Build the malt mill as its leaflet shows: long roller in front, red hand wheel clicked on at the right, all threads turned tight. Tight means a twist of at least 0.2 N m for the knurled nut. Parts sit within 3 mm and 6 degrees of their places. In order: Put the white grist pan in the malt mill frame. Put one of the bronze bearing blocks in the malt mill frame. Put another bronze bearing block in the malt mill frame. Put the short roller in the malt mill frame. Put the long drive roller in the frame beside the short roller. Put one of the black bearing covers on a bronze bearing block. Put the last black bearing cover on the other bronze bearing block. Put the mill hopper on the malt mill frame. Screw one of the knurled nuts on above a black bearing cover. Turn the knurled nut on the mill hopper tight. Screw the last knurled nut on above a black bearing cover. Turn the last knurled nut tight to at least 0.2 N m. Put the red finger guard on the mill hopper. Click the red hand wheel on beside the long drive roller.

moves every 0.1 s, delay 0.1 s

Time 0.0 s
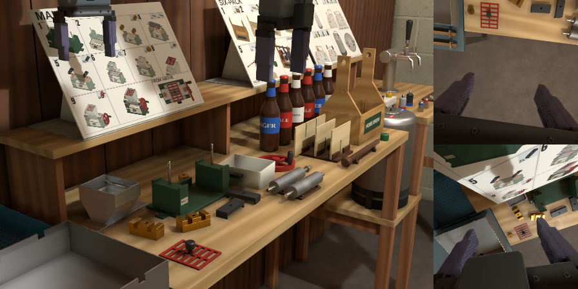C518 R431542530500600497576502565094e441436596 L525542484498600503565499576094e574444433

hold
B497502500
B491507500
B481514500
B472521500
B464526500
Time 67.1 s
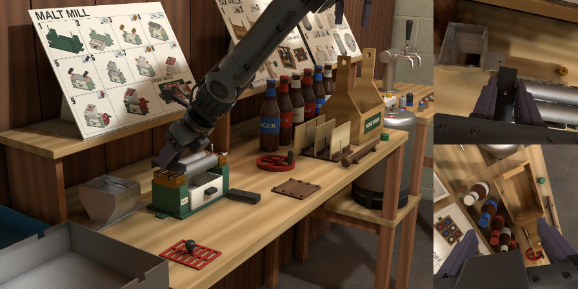C518 R610542711497600500565502424094e676436701 L469601539448576538559500581029e535499462

hold
hold
L499500500
hold
hold
L499500500
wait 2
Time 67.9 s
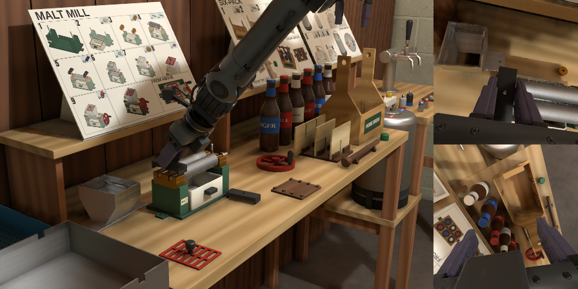C518 R610542711497600500565502424094e676436701 L469601539448576538559500580029e535499463

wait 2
L500501500
L500504500
L500505500
hold
L500501500
hold
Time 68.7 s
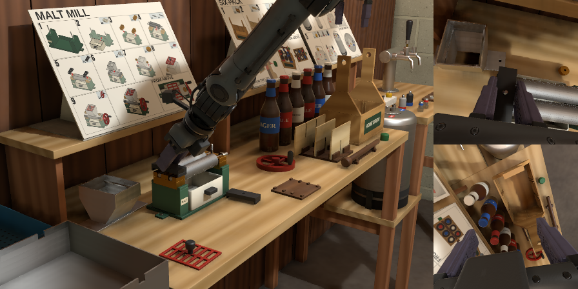C518 R610542711497600500565502424094e676436701 L469603539448576538559500580029e536500463

hold
L500503500
L500505500
L501505500
L500504500
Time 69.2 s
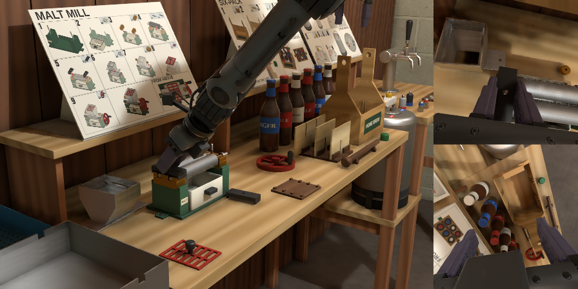C518 R610542712497600500565502424094e676436701 L469605540448576538559500580029e536502464

hold
hold
hold
hold
L500501500500500500513
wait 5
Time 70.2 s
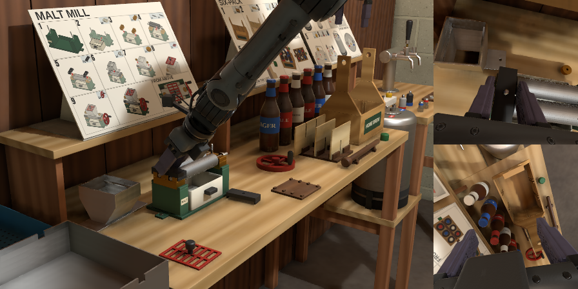C518 R610542711497600500565502424094e676436701 L468605539448576538559500580042e536502464

L501500500
hold
hold
hold
L502488500500500500504
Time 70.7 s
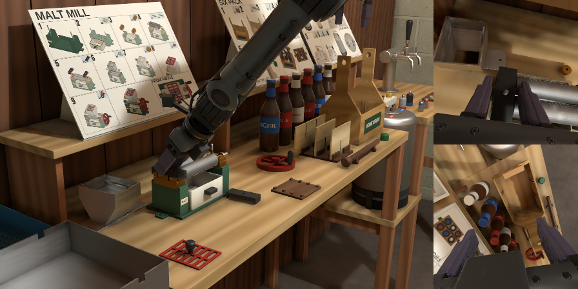C518 R610542712497600500565502424094e676436701 L469605540448576538559500581042e536502464

L507477501
L521479505500498500500
L539490510500497499500
L548503514500496499500
L546512515500496500500
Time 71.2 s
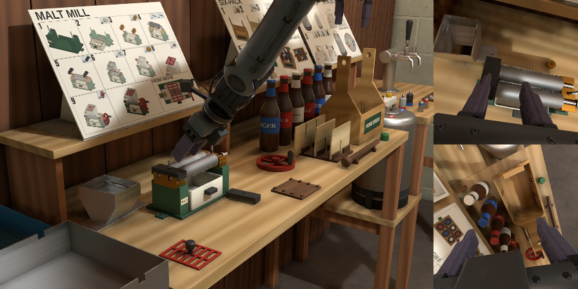C518 R610542711497600500565502424094e676436701 L483598543447577536556500583046e537496460

L544520517500496501500
L541525518500497501500
L538528521500497500500
L535528522500497500500
L530523521500497500500
